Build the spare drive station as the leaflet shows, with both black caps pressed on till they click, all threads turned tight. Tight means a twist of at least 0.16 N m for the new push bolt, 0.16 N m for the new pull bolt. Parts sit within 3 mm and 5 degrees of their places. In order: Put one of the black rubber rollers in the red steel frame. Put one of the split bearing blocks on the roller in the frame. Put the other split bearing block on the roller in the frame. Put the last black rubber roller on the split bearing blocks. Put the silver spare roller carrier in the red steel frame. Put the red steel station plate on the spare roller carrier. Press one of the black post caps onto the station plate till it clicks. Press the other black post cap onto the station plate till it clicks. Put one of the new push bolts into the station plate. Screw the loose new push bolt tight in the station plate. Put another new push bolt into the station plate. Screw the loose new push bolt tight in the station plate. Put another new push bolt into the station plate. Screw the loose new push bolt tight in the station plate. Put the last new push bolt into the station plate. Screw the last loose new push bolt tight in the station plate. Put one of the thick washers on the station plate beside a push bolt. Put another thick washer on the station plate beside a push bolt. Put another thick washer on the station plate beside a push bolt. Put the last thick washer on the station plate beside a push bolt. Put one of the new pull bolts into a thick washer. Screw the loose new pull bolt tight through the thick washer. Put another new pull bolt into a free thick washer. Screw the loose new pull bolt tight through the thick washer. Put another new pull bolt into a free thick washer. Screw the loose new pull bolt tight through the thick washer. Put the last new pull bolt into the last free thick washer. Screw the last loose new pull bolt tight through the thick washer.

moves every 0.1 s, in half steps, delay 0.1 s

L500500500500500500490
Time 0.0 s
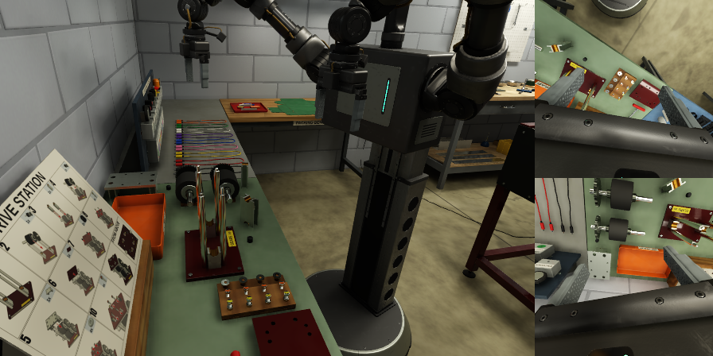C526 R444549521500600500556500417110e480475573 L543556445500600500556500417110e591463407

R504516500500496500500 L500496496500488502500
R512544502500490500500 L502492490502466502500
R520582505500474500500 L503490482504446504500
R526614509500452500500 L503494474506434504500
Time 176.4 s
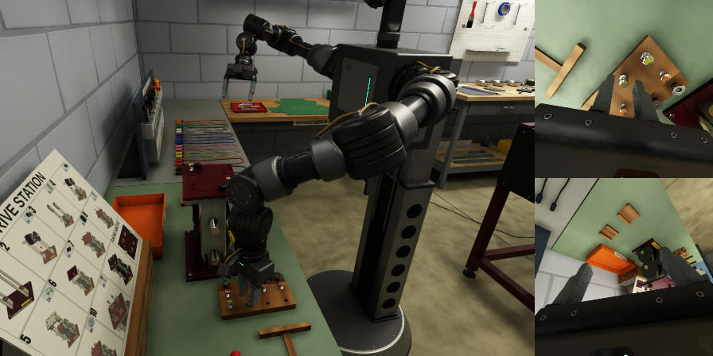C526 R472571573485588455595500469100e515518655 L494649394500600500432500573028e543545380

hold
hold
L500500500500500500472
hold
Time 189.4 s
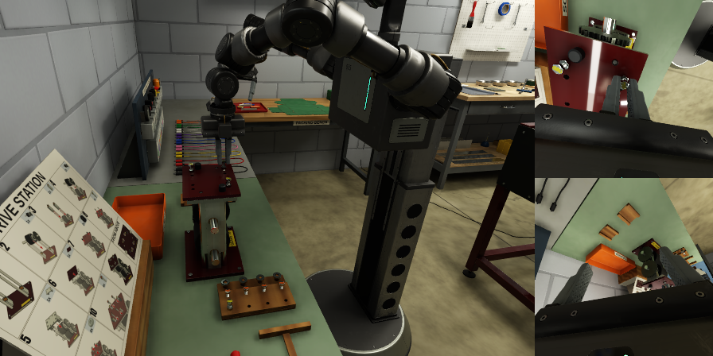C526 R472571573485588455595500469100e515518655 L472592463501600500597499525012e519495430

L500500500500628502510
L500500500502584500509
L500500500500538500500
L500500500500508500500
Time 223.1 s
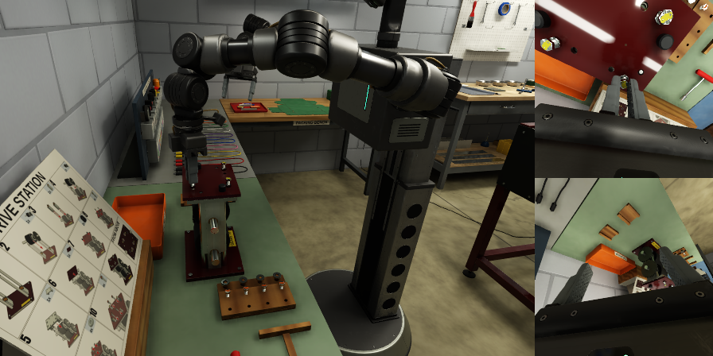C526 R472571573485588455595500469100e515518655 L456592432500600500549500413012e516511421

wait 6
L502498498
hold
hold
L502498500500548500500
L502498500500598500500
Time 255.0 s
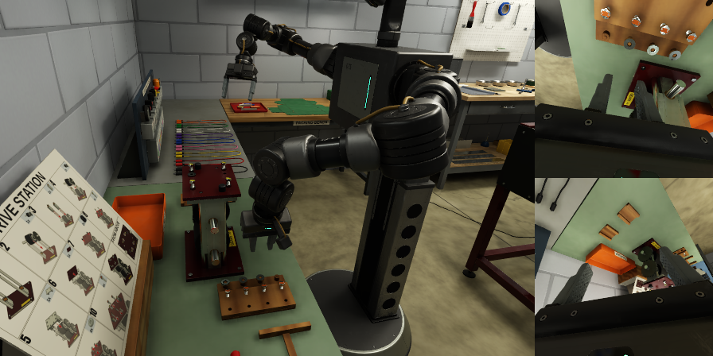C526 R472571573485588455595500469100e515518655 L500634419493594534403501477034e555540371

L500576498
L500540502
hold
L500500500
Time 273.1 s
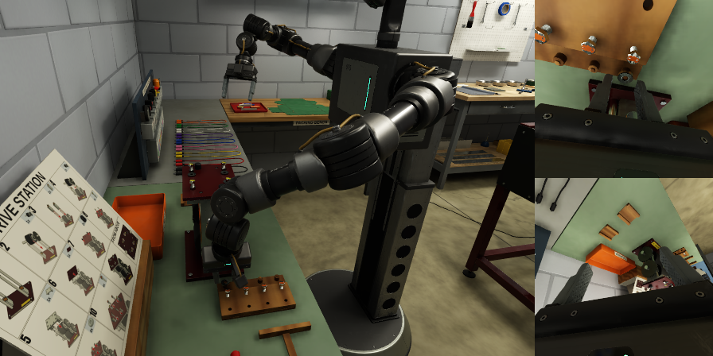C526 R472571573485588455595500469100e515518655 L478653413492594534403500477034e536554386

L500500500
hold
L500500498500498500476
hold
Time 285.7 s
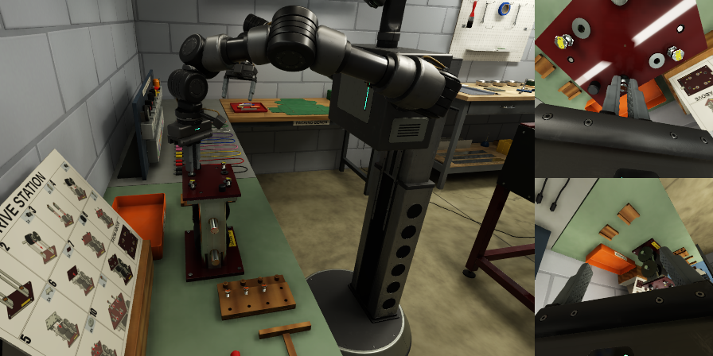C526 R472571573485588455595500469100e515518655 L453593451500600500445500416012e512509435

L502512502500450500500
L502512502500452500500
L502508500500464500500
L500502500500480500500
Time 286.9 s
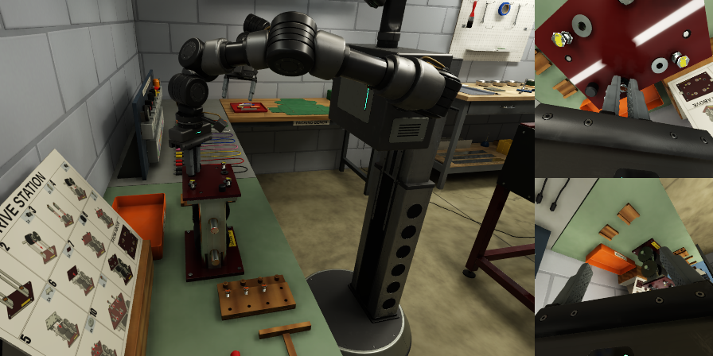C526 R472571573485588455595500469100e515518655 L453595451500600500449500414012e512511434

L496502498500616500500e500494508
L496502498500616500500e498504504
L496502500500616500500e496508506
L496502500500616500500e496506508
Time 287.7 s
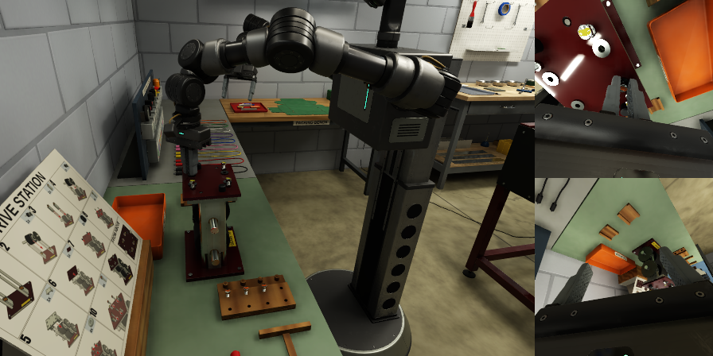C526 R472571573485588455595500469100e515518655 L451595450500600500411500547012e512510437

hold
hold
L502498500500492500500
L502498500500452500500
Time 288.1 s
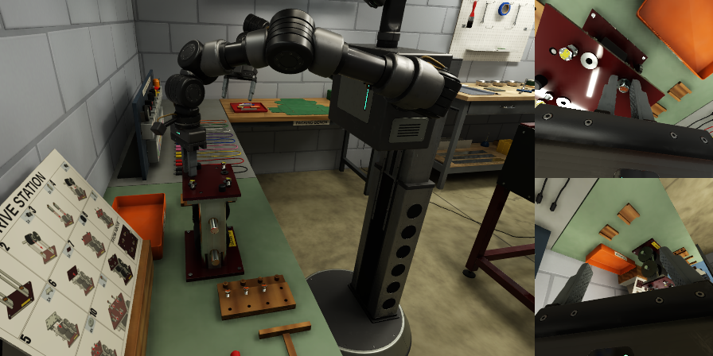C526 R472571573485588455595500469100e515518655 L451595451500600500438500578020e511510437

L502498498500406500500
L504500496500374500500
L506500496500368500500e498512490
L506500498500366500500e500504492
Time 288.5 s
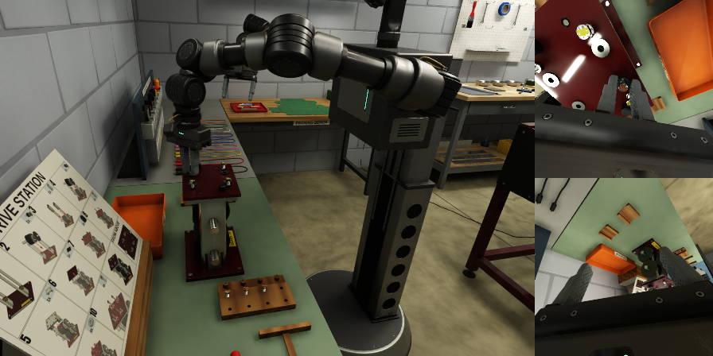C526 R472571573485588455595500469100e515518655 L451595451500600500408500539020e511513436

L506498500500368500500e502496494
L506500502500368500500e502496496
L506500502500368500500e502492498
L504500504500368500500e502496498
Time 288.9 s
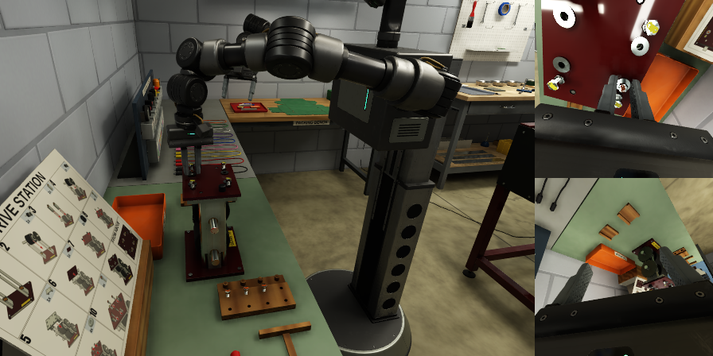C526 R472571573485588455595500469100e515518655 L452595450500600500411500454020e511513435

L504500504500376500500e500500498
L504500502500416500500
L502500502500460500488
hold
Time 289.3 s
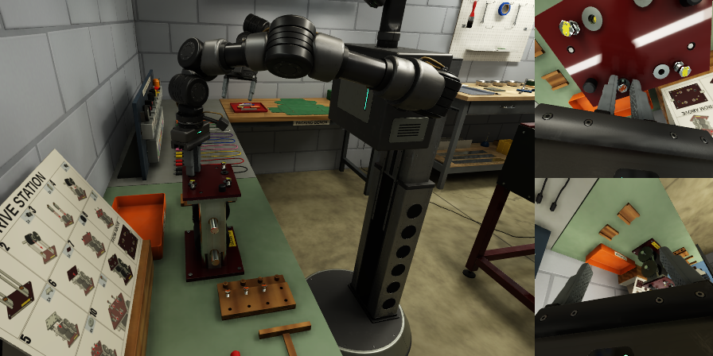C526 R472571573485588455595500469100e515518655 L453595451500600499464499407020e511513434

L500500500
hold
L500500498500510500500
L500500498500550500500
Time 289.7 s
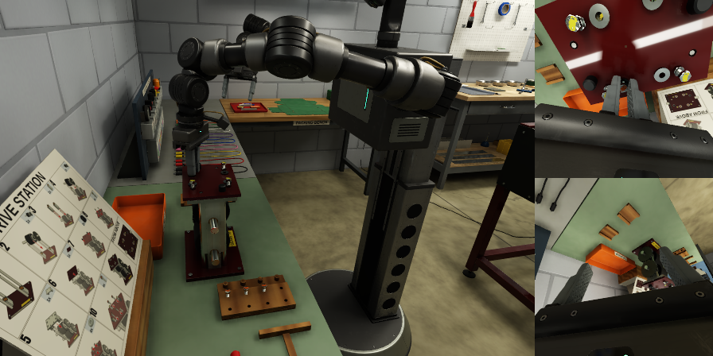C526 R472571573485588455595500469100e515518655 L453595451500600499472499404012e511513434

L498500496500594500500e506476506
L496500496500624500500
L496500496500632500500e502484510
L496500498500634500500e498498508
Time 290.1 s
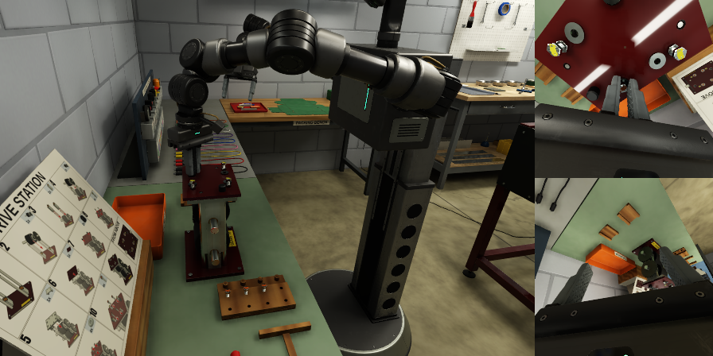C526 R472571573485588455595500469100e515518655 L453595451500600500430500429012e512510435

L496500498500632500500e496504508
L496500500500632500500e496506508
L496500500500632500500e498504506
L496500502500634500500e498502508
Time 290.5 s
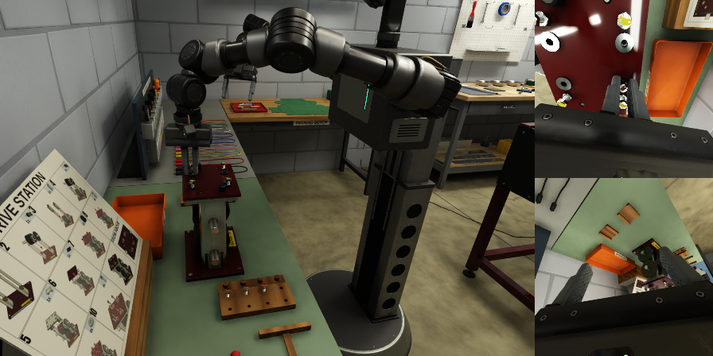C526 R472571573485588455595500469100e515518655 L451595450500600500400500508012e512510436

L498500502500624500510e496504510
L500500502500584500508
L500500502500540500500
hold
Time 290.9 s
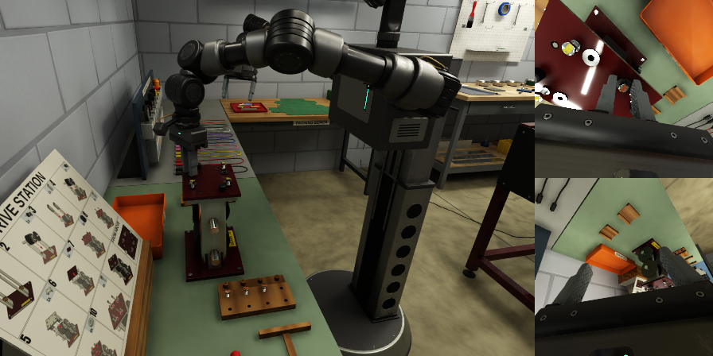C526 R472571573485588455595500469100e515518655 L451595451500600500431500573022e511510438

L500500500500492500500
L502498498500450500500
L504498498500404500500
L506500496500376500500
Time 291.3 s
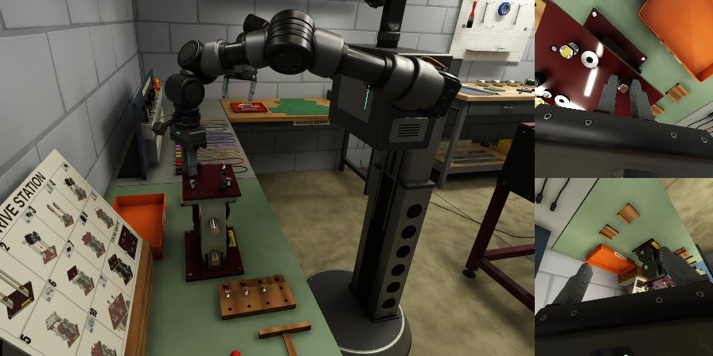C526 R472571573485588455595500469100e515518655 L451595451500600500430500572020e511511438

L506502496500368500500e498514488
L506500498500366500500e500502492
L506500500500366500500e502496494
L506498502500368500500e502496494
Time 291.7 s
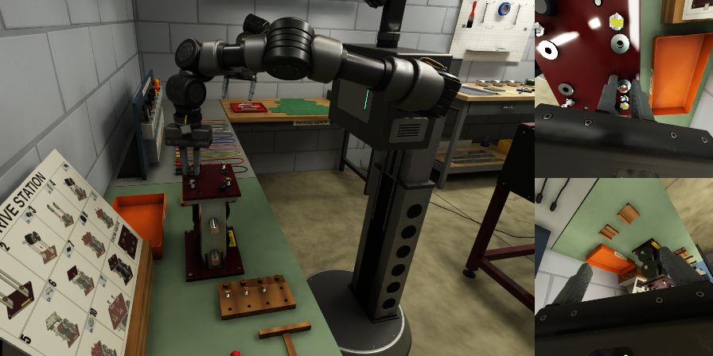C526 R472571573485588455595500469100e515518655 L452595450500600500400500507020e511514435

L506500504500368500500e502496496
L504498504500368500500e502494498
L504502504500376500500e500498500
L502500502500414500500
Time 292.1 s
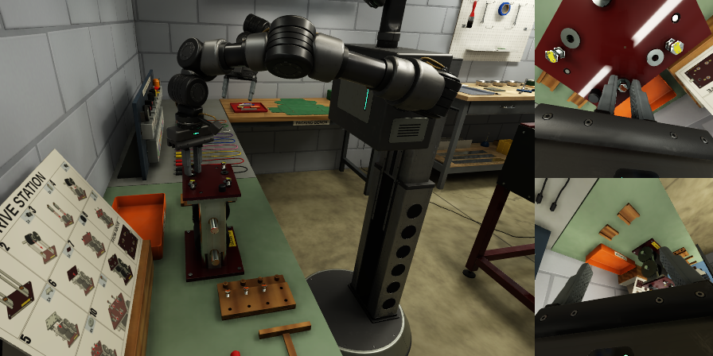C526 R472571573485588455595500469100e515518655 L453595451500600500430500428020e511513434

L502500502500460500488
hold
hold
hold
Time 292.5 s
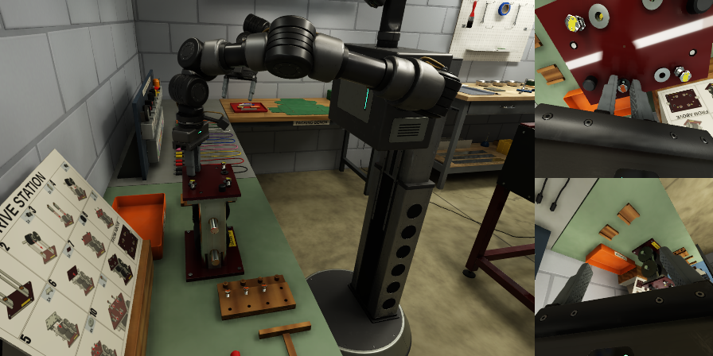C526 R472571573485588455595500469100e515518655 L453595451500600500472500404015e511513434

L500500500500500500500
hold
hold
L500500498500548500500
L498500496500598500500
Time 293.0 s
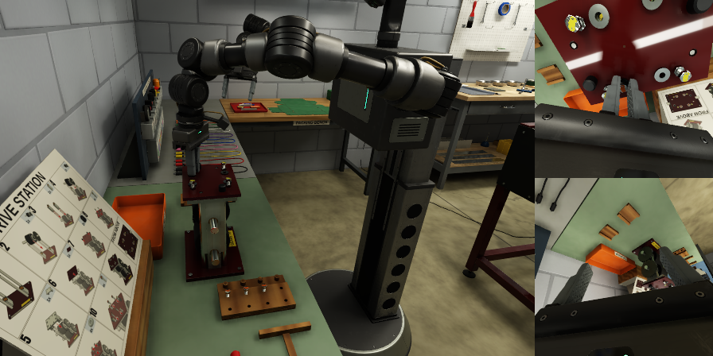C526 R472571573485588455595500469100e515518655 L453595451500600500472500404012e511513434

L496500496500630500500
L496500496500632500500
L496500498500632500500e502492506
L496500498500632500500e498500508
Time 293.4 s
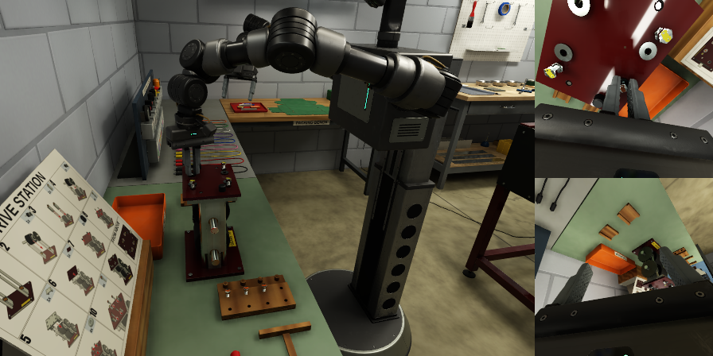C526 R472571573485588455595500469100e515518655 L452595450500600500411500455012e512510435

L494500500500634500500e496508508
L496500500500634500500e496506508
L496500502500634500500e498504508
L498500504500624500510e496504510
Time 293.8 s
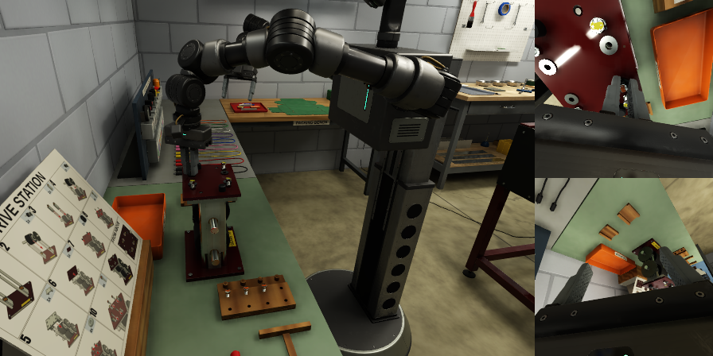C526 R472571573485588455595500469100e515518655 L451595450500600500409500540012e512510437

L500500502500584500508
L500500502500540500500
hold
L500500500500492500500
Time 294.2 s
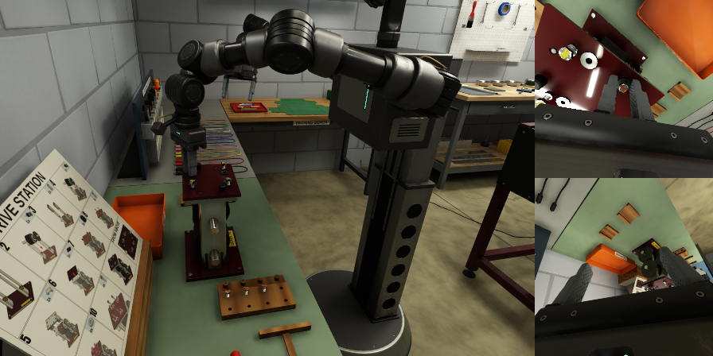C526 R472571573485588455595500469100e515518655 L451595451500600500438500578020e511510438

L502500498500450500500
L504498496500406500500
L506500496500374500500
L506500496500368500500e498512490
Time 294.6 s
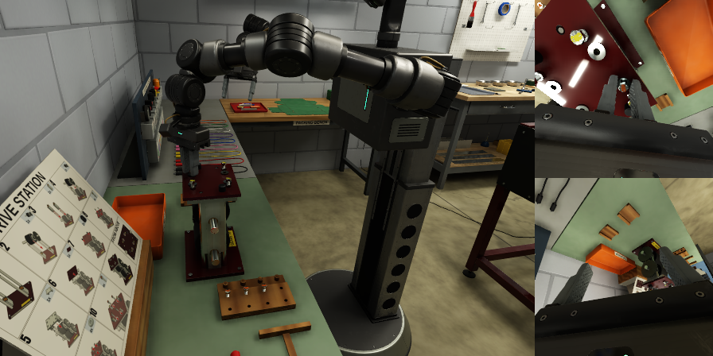C526 R472571573485588455595500469100e515518655 L451595451500600500418500558020e511512437

L506500498500366500500e502498492
L506498500500368500500e502494494
L506498502500368500500e502496494
L506500502500366500500e502496494
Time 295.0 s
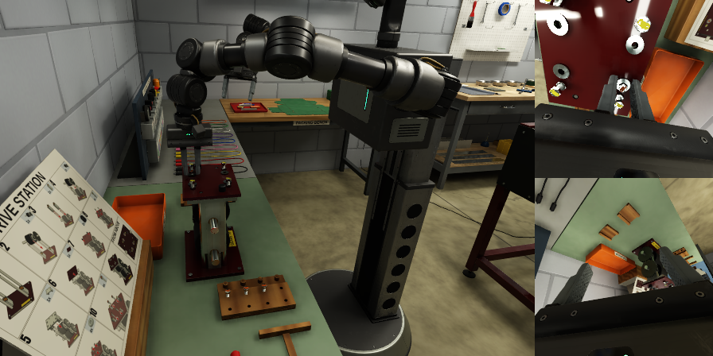C526 R472571573485588455595500469100e515518655 L452595450500600500403500475020e511513435

L504500504500366500500e502496498
L504500504500374500500e502496498
L502500504500416500500
L502500502500460500488
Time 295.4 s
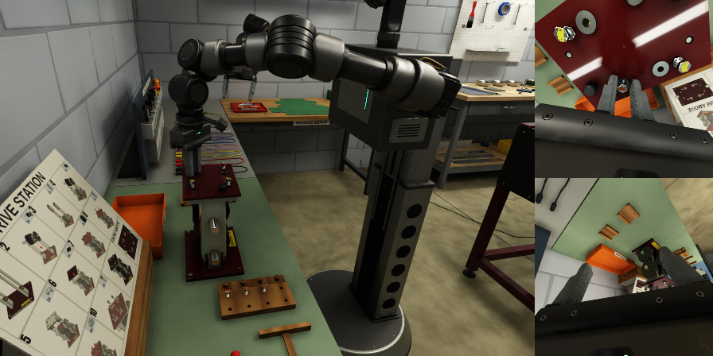C526 R472571573485588455595500469100e515518655 L453595451500600500464500407020e511513434

hold
hold
hold
hold
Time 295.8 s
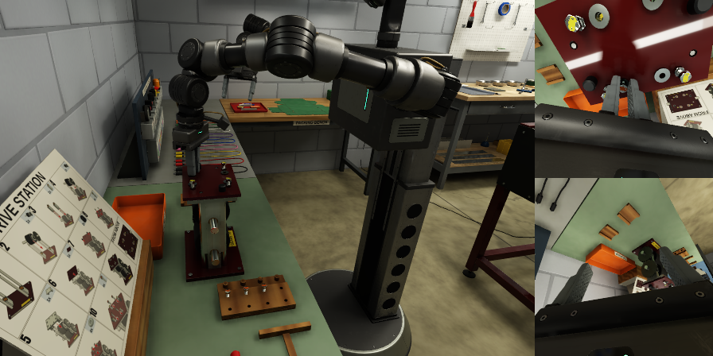C526 R472571573485588455595500469100e515518655 L453595451500600500472500404013e511513434

hold
L500500498500508500500
L498500498500548500500
L498500496500594500500e506476506
L496500496500624500500
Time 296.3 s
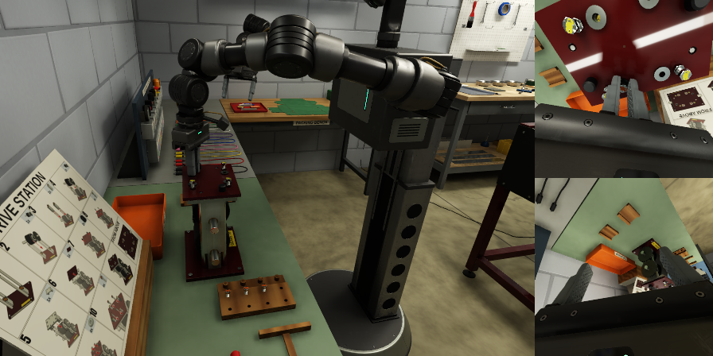C526 R472571573485588455595500469100e515518655 L453595451500600500463500407012e511512434

L496500496500632500500e502486508
L496500498500634500500e498502506
L494500498500634500500e498506504
L496500500500634500500e498502508
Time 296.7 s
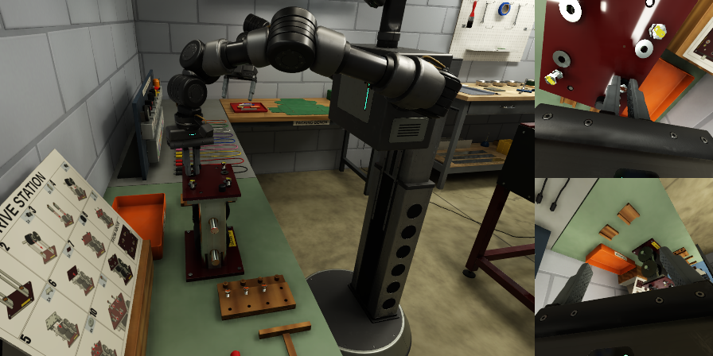C526 R472571573485588455595500469100e515518655 L452595450500600500406500465012e512510436

L496500502500632500500e498502508
L496500502500634500500e496508508
L498500504500624500510
L500500502500584500508
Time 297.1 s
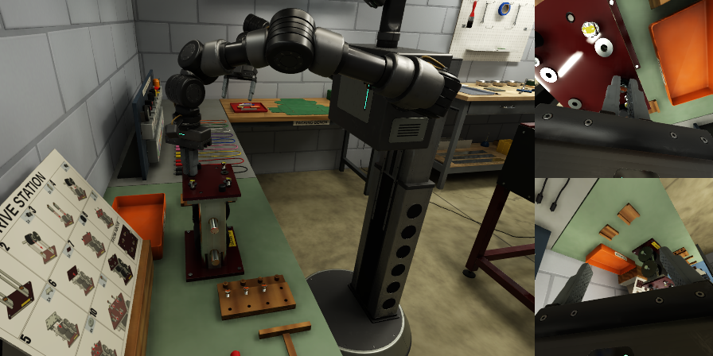C526 R472571573485588455595500469100e515518655 L451595450500600500413500550012e511510437

L502500502500538500500
L502500500
L500498500500492500500
L502498498500452500500
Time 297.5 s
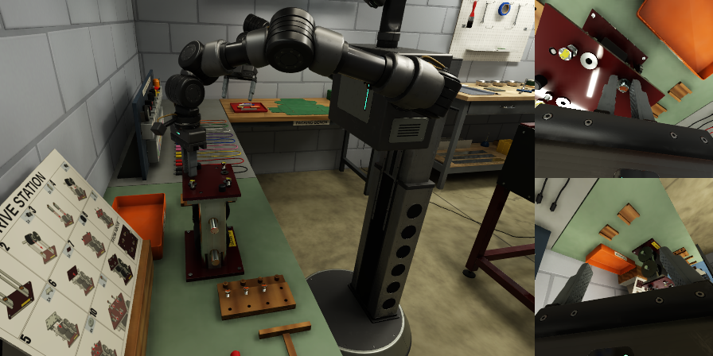C526 R472571573485588455595500469100e515518655 L451596451500600500438500578020e512510438

L504498498500406500500
L506500496500374500500
L506502498500368500500e496520490
L506500498500366500500e500508490
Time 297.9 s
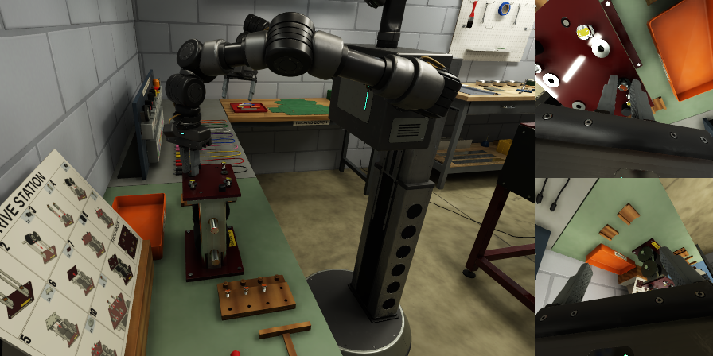C526 R472571573485588455595500469100e515518655 L451595451500600500408500539020e511512436

L506500500500366500500e502498492
L506500502500368500500e502496494
L506500502500368500500e502494496
L504500502500368500500e502498496
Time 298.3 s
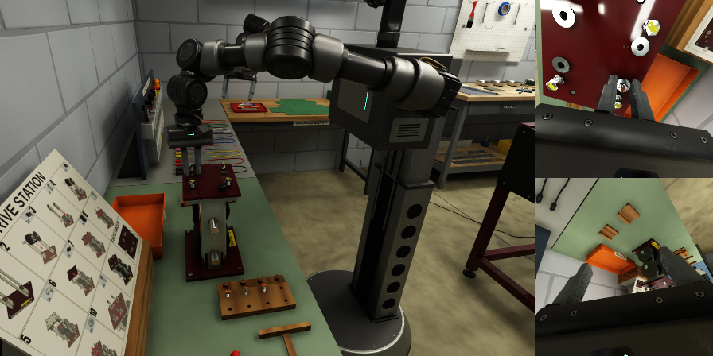C526 R472571573485588455595500469100e515518655 L452595450500600500407500464020e511513435

L504500504500374500500e500500498
L502500504500416500500
L502500502500462500488
hold
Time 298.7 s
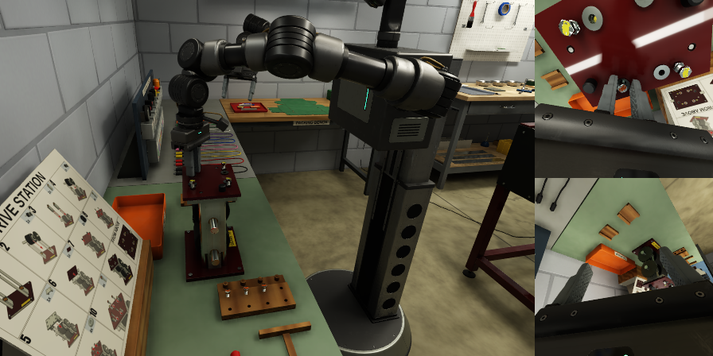C526 R472571573485588455595500469100e515518655 L453595451500600500464500407020e511513434

hold
hold
L500500498500510500500
L500500498500550500500
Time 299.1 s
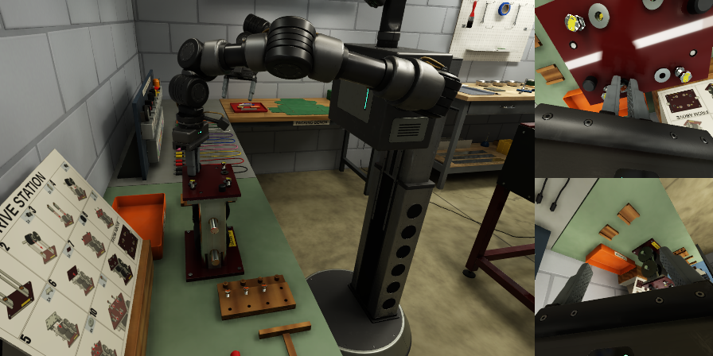C526 R472571573485588455595500469100e515518655 L453595451500600500472500404012e511513434

L498500496500594500500
L496500496500624500500
L496500496500632500500
L496500498500632500500e500490512
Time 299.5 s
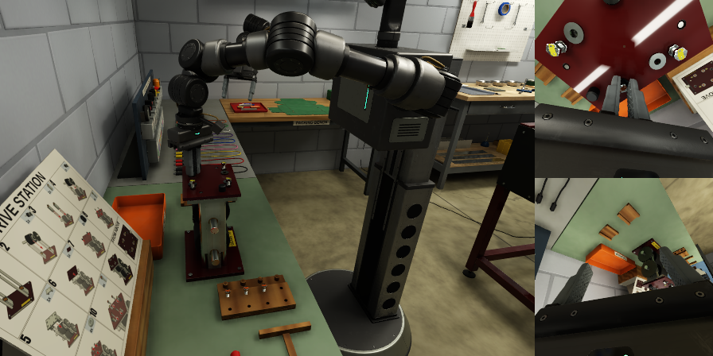C526 R472571573485588455595500469100e515518655 L453595451500600500429500429012e512511435

L496500498500632500500e498500508
L496500500500632500500e498504506
L496500500500634500500e496506508
L496500502500634500500e498504508
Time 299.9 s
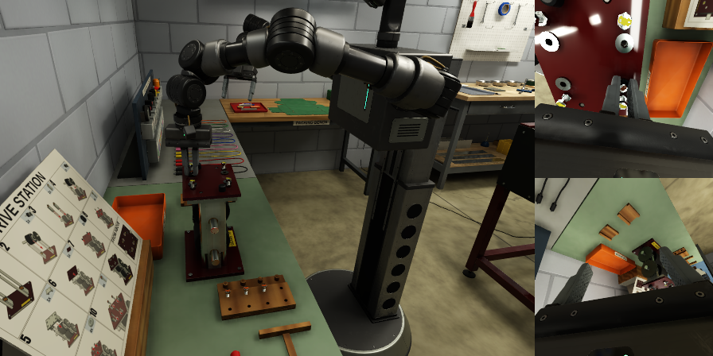C526 R472571573485588455595500469100e515518655 L451596450500600500400500508012e512510436

L498500504500626500510e498504508
L498500502500584500508
L500500502500538500500
L500498500
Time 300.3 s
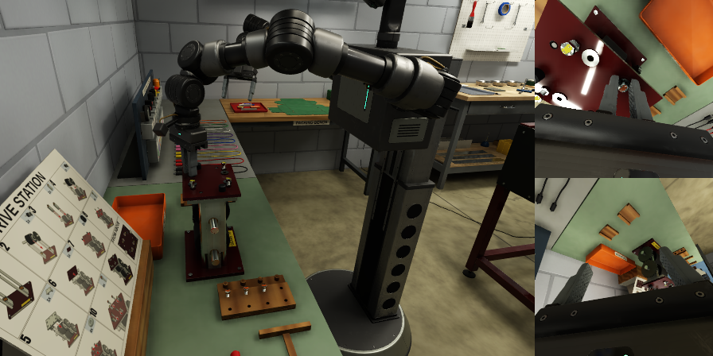C526 R472571573485588455595500469100e515518655 L451596451500600500431500573017e511510438

L502498500500492500500
L502498498500452500500
L504500496500406500500
L506500496500376500500
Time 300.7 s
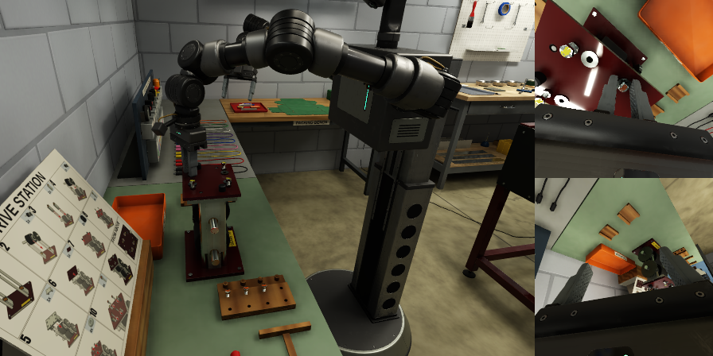C526 R472571573485588455595500469100e515518655 L451595451500600500430500572020e511511438

L506502496500368500500e498516486
L506500498500366500500e500502492
L506500500500366500500e502496494
L506498504500368500500e502496496
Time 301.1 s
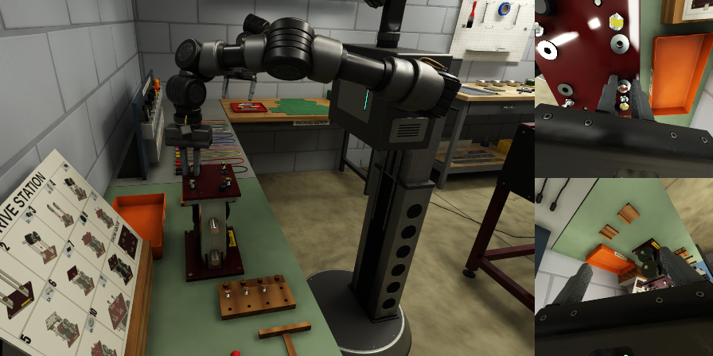C526 R472571573485588455595500469100e515518655 L452596450500600500400500507020e511514435

L506498504500368500500e502498494
L504500504500366500500e500500498
L504502504500374500500e500500500
L502502502500414500500
